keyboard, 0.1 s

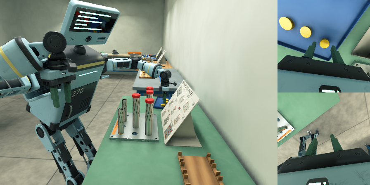R -274 226 608, 1 100 0, -40 0 -92, 44. L 216 483 1374, 0 100 1, -4 1 -100, 50. Base. Camera 542, 0 29 96, 100 -2 0

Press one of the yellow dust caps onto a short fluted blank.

L> a2 f7 s2
